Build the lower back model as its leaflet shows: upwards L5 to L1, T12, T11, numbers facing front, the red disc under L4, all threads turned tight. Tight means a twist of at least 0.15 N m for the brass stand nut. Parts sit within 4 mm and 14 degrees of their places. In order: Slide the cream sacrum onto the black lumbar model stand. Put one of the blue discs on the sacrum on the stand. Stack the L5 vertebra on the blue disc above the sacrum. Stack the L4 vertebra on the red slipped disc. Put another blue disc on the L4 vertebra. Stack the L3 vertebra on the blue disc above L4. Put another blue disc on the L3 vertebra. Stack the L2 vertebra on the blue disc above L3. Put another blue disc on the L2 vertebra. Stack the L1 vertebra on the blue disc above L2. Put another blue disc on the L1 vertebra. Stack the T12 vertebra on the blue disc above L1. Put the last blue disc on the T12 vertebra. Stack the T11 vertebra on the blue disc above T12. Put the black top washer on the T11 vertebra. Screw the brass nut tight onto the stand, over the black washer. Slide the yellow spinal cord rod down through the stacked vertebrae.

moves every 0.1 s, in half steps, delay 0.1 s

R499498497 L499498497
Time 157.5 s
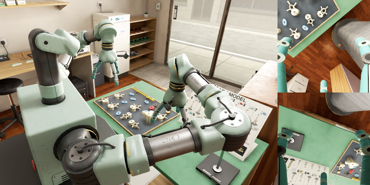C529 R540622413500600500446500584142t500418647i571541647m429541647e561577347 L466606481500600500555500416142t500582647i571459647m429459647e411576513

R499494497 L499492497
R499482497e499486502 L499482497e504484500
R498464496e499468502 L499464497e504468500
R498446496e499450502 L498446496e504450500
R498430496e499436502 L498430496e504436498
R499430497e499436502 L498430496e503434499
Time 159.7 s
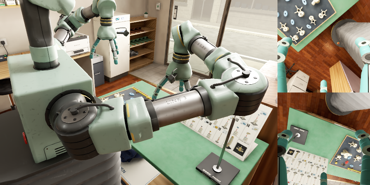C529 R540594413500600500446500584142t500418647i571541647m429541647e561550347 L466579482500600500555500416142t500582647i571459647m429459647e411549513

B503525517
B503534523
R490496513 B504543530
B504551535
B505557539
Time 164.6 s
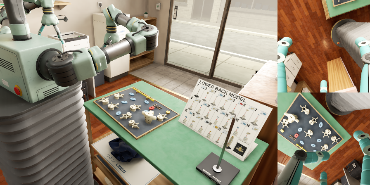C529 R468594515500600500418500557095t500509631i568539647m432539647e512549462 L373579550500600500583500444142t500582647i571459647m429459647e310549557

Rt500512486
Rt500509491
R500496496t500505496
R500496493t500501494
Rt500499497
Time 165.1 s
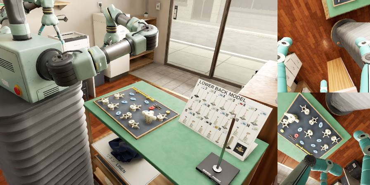C529 R468594515500600500418500557108t500529609i568539647m432539647e512549462 L373579550500600500583500444142t500582647i571459647m429459647e310549557

Rt500498498
Rt500499498
Rt500499497
Rt500500496
Rt500500496
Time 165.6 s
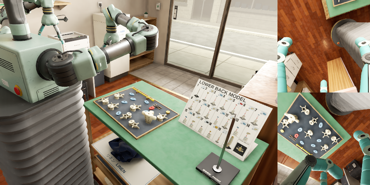C529 R468594514500600500418500557107t500527603i568539647m432539647e512549462 L373579550500600500583500444142t500582647i571459647m429459647e310549557

Rt500500496
R499498497t500500498
R498500496501496503500
R492504497500494507500
R488506497502490513500t500500501e505508496
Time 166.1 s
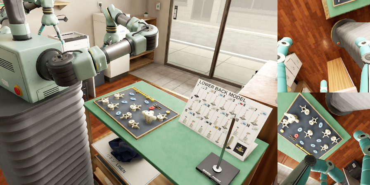C529 R467594514499600500417500556107t500528599i568539647m432539647e512549462 L373579550500600500583500444142t500582647i571459647m429459647e310549557

R482508496502486515500e506510494
R477510495504484519500e508510491
R470512495504482524500t500499498e507514493
R464512497505480529500t500499497e511522490
R460512496508478533500e513524487
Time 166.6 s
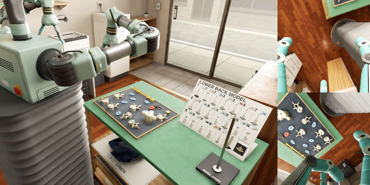C529 R463596514488599501413489548107t500527599i568539647m432539647e513551460 L373579550500600500583500444142t500582647i571459647m429459647e310549557

R454508495509478539500e514526485
R448506496511478542500e515528483
R441500496513480548500e515532483
R437494499515482552500t500500501e515530479
R434486499516484557500e516534477
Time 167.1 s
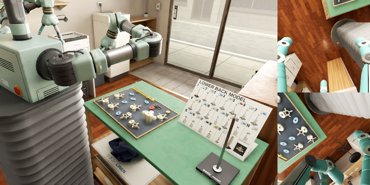C529 R453598514463593503413464534107t500526597i568539647m432539647e516556458 L373579550500600500583500444142t500582647i571459647m429459647e310549557

R432476503519488561500t500501501e516532475
R435464507521494565500t500501501e517536473
R439454511522500568500t500501502e518540471
R446444518524508571500e518540467
R456434525524514571500e517544468
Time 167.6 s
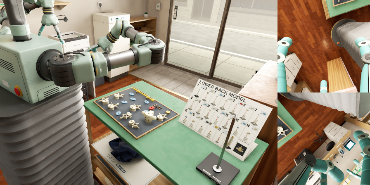C529 R439592516429570510433429522107t500528600i568539647m432539647e519562453 L373579550500600500583500444142t500582647i571459647m429459647e310549557

R472428534524522571500t500499498e517544466 Le503498502
R489424545522532570500t500499497e518546464
R509424553519540571500e515544460
R532428562516550569500e515546457
R557436568512556564500e514544455
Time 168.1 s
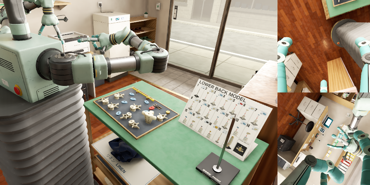C529 R434577525410528532476404517107t500527597i568539647m432539647e522569446 L373579550500600500583500444142t500582647i571459647m429459647e310549557

R579450573508564559500e511540460
R602470575501570555500t500500501e510540457
R619492574494576548500e510544454
R636514568485578543500e508538458
R647540559480580537500t500501501
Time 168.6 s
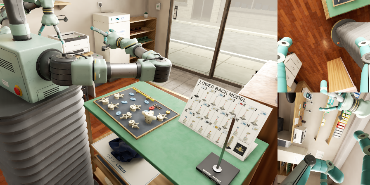C529 R452569540428496569520403515107t500527598i568539647m432539647e525576437 L373579550500600500583500444142t500582647i571459647m429459647e310549557

R654568544472580530500t500501502e506536452
R656592529465578523500e504532455
R654614511456576517500e503526457
R647634490449572513500t500499498e502524459
R638648468443566509500t500499497e501524456
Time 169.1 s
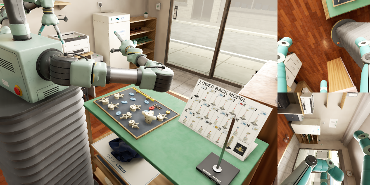C529 R482584549471504596545412517108t500528600i568540647m432539647e526582428 L373579549500600500583500444142t500582647i571459647m429459647e310549557

R626656449439560504500e501522456
R610658429435552502500e500520458
R593658414432546500500e500518462
R578650400431538497500e499512467
R565640392432532495500t500500501e499512467
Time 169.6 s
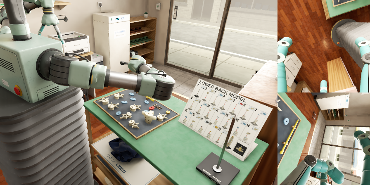C529 R506615538506542591556424532107t500527597i568540647m432539647e526586419 L373579549500600500583500444142t500582647i571459647m429459647e310549557

R552628386432524495500e499508471
R540616383435518495500e498508477
R530600384439512495500t500501502e498506477
R520586388441508496500e498506480
R514572394446504497500t500501502e499506483
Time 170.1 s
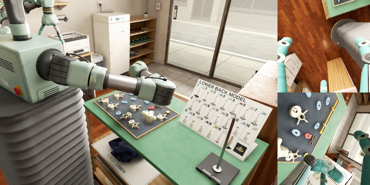C529 R515640516519575564560440553107t500527599i568540647m432539647e526588412 L373579549500600500583500444142t500582647i571459647m429459647e310549557

R512560401450502497500e498504487
R507550410456498499500t500499498e498504487
R503540419461496499500e498504492
R501532430467496501500t500499498e498504492
R499524441472496499500t500499499e499504494
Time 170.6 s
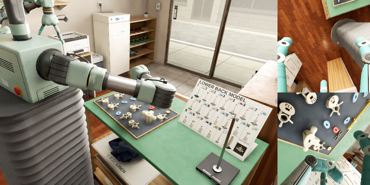C529 R517651497520590538559458568107t500527598i568540647m432539647e525589408 L373579549500600500583500444142t500582647i571459647m429459647e310549557

R499518452477496500500e499504497
R499512464484496499500
R499506476488498500500
Rt500501501
hold
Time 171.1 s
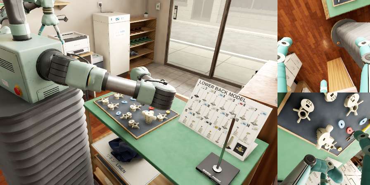C529 R517655489520594527558467575107t500526597i568540647m432539647e525589406 L373579549500600500583500444142t500582647i571459647m429459647e310549557

hold
Rt500501502
hold
Rt500500501
Rt500499498
Rt500499497
hold
R496498500
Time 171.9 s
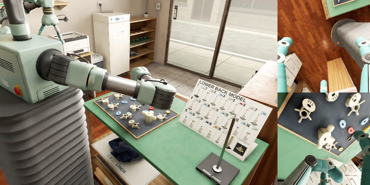C529 R518655489520595526558467575107t500527597i568540647m432539647e525589407 L373579549500600500583500444142t500582647i571459647m429459647e310549557

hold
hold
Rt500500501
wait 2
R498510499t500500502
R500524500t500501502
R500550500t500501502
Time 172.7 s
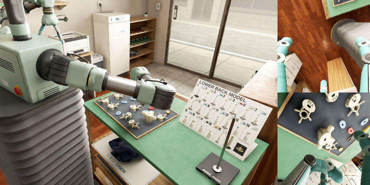C529 R517655489520595526558467575107t500527598i568540647m432539647e525589407 L373579549500600500583500444142t500582647i571459647m429459647e310549557

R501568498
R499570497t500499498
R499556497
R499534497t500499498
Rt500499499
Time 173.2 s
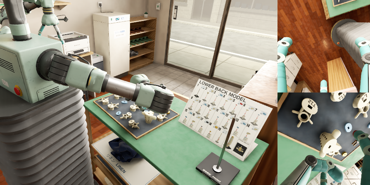C529 R517666489520595526558468575107t500527598i568540647m432539647e524595408 L373579549500600500583500444142t500582647i571459647m429459647e310549557

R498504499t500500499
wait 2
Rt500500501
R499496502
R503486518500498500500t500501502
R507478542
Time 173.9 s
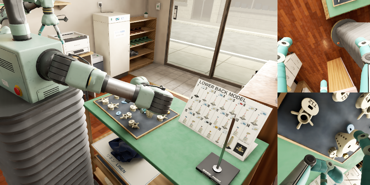C529 R517669489520595526558467575107t500527598i568540647m432539647e524596408 L373579549500600500583500444142t500582647i571459647m429459647e310549557

R512476568500496500500t500501502
R513482586t500500501
R508498574500496500500t500499498
R506510551
R502514523
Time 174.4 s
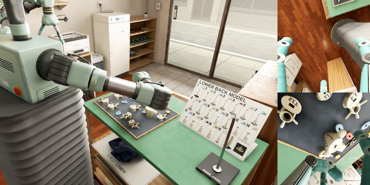C529 R519666501519595526556468576107t500527599i568540647m432539647e524597418 L373579550500600500583500444142t500582647i571459647m429459647e310549557

hold
hold
hold
hold
Rt500500501
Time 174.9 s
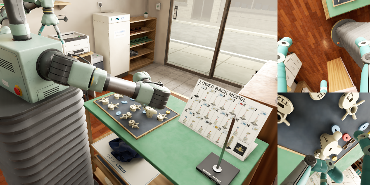C529 R520668504519595526556468576107t500527597i568540647m432539647e523598421 L373579549500600500583500444142t500582647i571459647m429459647e310549557

R498500499
R498508499t500501501
R499518497t500501502
R499536497
R499548497
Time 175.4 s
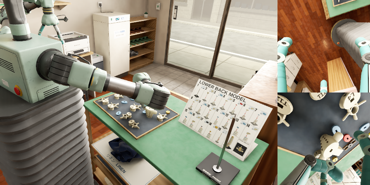C529 R520670504519595526556468576108t500528600i568540647m432539647e523599421 L373579549500600500583500444142t500582647i571459647m429459647e310549557

R498548499t500499498
R498540499t500499497
hold
R499510497
R499502497
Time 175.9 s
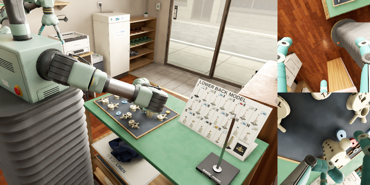C529 R520678504519595526556468576107t500527597i568540647m432539647e521603422 L373579550500600500583500444142t500582647i571459647m429459647e310549557

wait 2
Rt500500501
Ri497498500m503498500
Rt500501502i490494503m510494503
Ri490494503m510494503
Rt500501502i490494502m510494502
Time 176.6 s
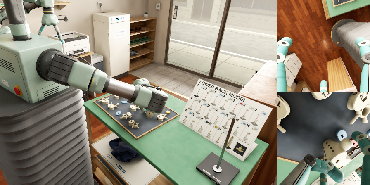C529 R520678504519595526556468576099t500527599i563536648m437536648e521604421 L373579549500600500583500444142t500582647i571459647m429459647e310549557

hold
Rt500499498i495497500m506497500
Ri493498500m508497500
hold
Rt500499499m508499500
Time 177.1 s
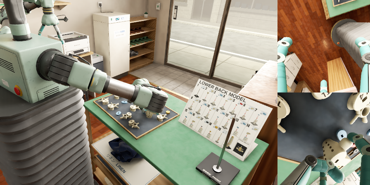C529 R520678504519595526556468576090t500527598i558532649m442532649e521604421 L373579549500600500583500444142t500582647i571459647m429459647e310549557

hold
Ri492499501
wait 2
R498482499
R501466498
R505436496
R514410492
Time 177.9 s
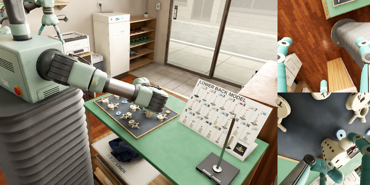C529 R520676504519595526556468576090t500526597i558532648m442531648e521603421 L373579549500600500583500444142t500582647i571459647m429459647e310549557

R532384482501502498500
R553364472501504498500
R571354462
R582348455500504500500
R588346449500504500500
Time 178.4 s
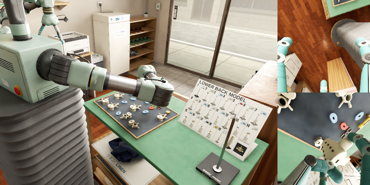C529 R528654500520594526557467575089t500526597i558532648m442531648e525592416 L373579549500600500583500444142t500582647i571459647m429459647e310549557

R591346444500506500500
R590348438501506498500
R591352434501506498500
R590354427501506498500
R591358422503506499500
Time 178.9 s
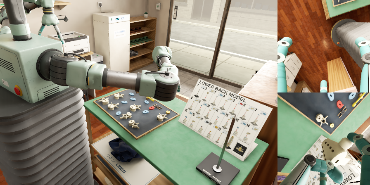C529 R546626489521594526559466573090t500526597i558532648m442531648e527578405 L373579549500600500583500444142t500582647i571459647m429459647e310549557

R591362415503506499500
R590368408501506498500
R591376399501506498500
R589382391501506498500
R588392381501506498500
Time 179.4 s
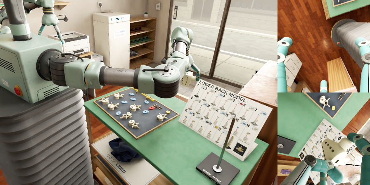C529 R564601472523594526562465571089t500526597i558532648m442531648e526569396 L373579549500600500583500444142t500582647i571459647m429459647e310549557

R586402372501508498500
R584416361501508498500
R579430354502508497500
R576448344502508497500
R568462337
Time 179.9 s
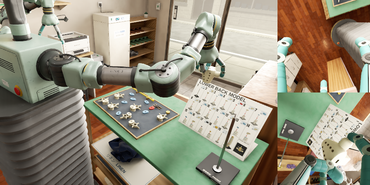C529 R581584447525593526565464567090t500526597i558532648m442531648e524564389 L374579549500600500583500444142t500582647i571459647m429459647e310549557

R561482330501508498500
R552496330501508498500
R544514334499508497500
R535524345500506496500
R524536378499504497500
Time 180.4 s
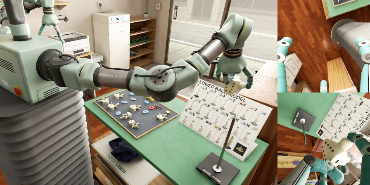C529 R593583416526593526567463564090t500526597i558532648m442531648e520563380 L374579549500600500583500444142t500582647i571459647m429459647e310549557

R513544414499504497500
R505542454
R501534479
R497518493
hold
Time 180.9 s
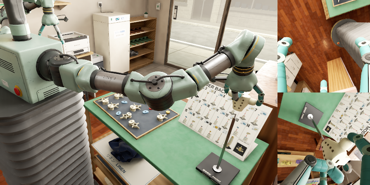C529 R596591402528593525568463563089t500526597i558532648m442531648e517565373 L374579549500600500583500444142t500582647i571459647m429459647e310549557

hold
hold
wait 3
R494496501
hold
R494494501
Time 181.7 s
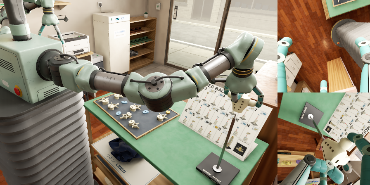C529 R596592402528593525568462563089t500526597i558532648m442531648e517566372 L374579549500600500583500444142t500582647i571459647m429459647e310549557

hold
hold
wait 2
R496498500
R497500498503500499500
R497506498
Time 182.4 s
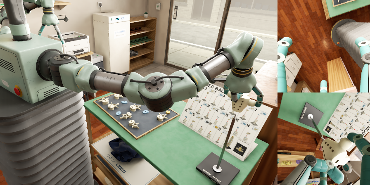C529 R595591402528593525568462563089t500526597i558532648m442531648e517566371 L374579549500600500583500444142t500582647i571459647m429459647e310549557

R498508496
R498510499501498498500
R498510499
R498512499501498498500
R497512498
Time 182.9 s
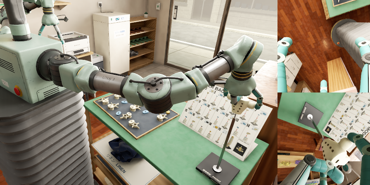C529 R596594402528592526568462563089t500526597i558532648m442531648e516566370 L374579549500600500583500444142t500582647i571459647m429459647e310549557

R497510498
R497508498
R497506498
R496504500
hold
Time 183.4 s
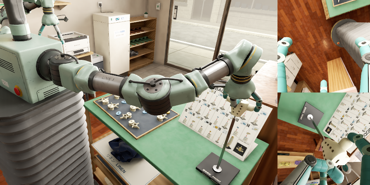C529 R596597402528592527567461563089t500526597i558532648m442531648e515567369 L374579549500600500583500444142t500582647i571459647m429459647e310549557

hold
hold
R496502500
R497510498
R497524498501500498500
R497538498
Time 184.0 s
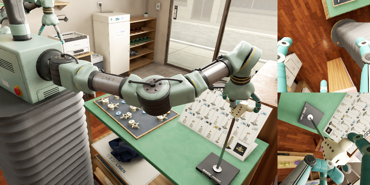C529 R596598402528592526567461563089t500526597i558532648m442531648e515567368 L374579549500600500583500444142t500582647i571459647m429459647e310549557

R496558500
R496578500
R496596500503500499500
R496612500
R498622499
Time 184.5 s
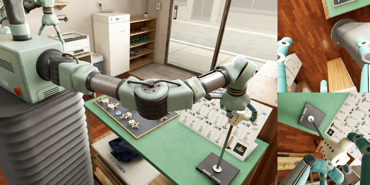C529 R596610402529592527567461563089t500526597i558532648m443531648e513568365 L373579549500600500583500444142t500582647i571459647m429459647e310549557

R498626499
R498628499
R496628500
R496628500
R497628498
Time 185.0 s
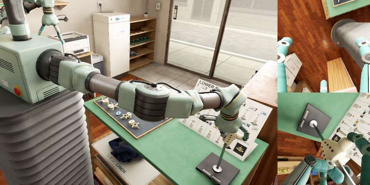C529 R596634402528592528567460562089t500526597i558531648m443531648e513570364 L374579549500600500583500444142t500582647i571459647m429459647e310549557

R498628499
R498626499
R498622499
R497614498e526548556
R497594498
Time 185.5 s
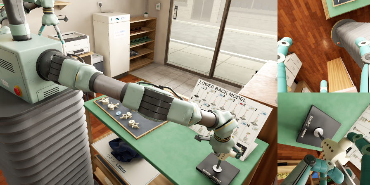C529 R596660402528592528567460562089t500526597i558531649m442531648e516576371 L374579549500600500583500444142t500582647i571459647m429459647e310549557

R498572499
R498544499
R498526499
R496512500
hold
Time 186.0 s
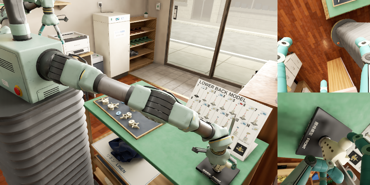C529 R596674402529592528567460562089t500526597i558531649m442531648e519583378 L374579549500600500583500444142t500582647i571459647m429459647e310549557

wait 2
Ri504502501m496502501
Ri503501501m497501501
Rm498501501
Rt500501501i506504499m495503500
R498496499i507506498m493505499
Rt500501501m494505498
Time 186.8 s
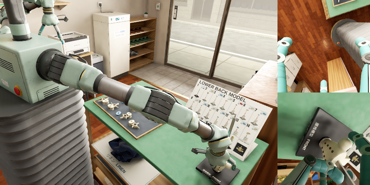C529 R596675402529592528567460562096t500526597i562533649m438534649e519583379 L374579549500600500583500444142t500582647i571459647m429459647e310549557

Rt500501501i503503498
Rt500501502m499502499
Rt500500501
Rt500499499
Rt500499498i500501500
Rt500499498
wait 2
